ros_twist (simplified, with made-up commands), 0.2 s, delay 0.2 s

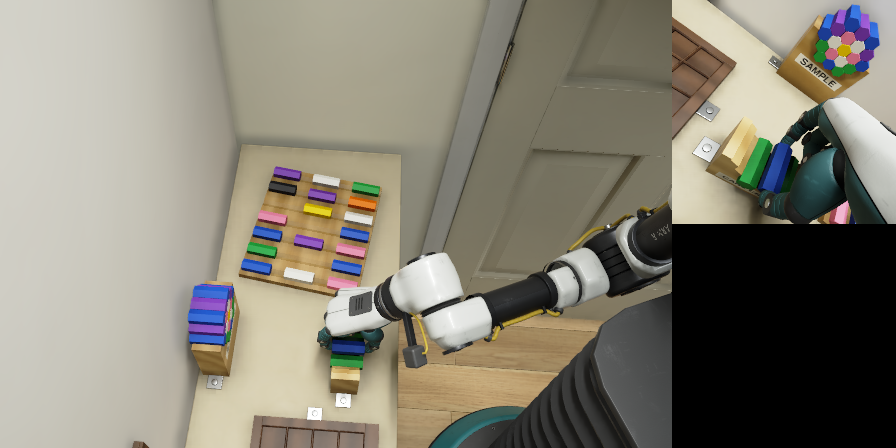R 374 -313 68, 3 4 -100, 93 -38 1, 33, tips 15 13 124, 15 77 125, 6 45 64, -10 42 58, -22 41 52. Camera 533 33 1040, -19 -50 -85, -95 32 2

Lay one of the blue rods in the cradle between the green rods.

twist: {linear: {x: 0.001, y: -0.003, z: -0.007}, angular: {x: 0.00, y: 0.00, z: 0.00}}
gripper: {position: 0.032}
thumb: {thumb_x: 0.005, thumb_y: -0.035, thumb_z: 0.000}
index: {index_x: 0.000, index_y: 0.036, index_z: 0.001}
middle: {middle_x: 0.000, middle_y: 0.000, middle_z: 0.000}
ring: {ring_x: 0.000, ring_y: 0.000, ring_z: 0.000}
little: {little_x: 0.000, little_y: 0.000, little_z: 0.000}
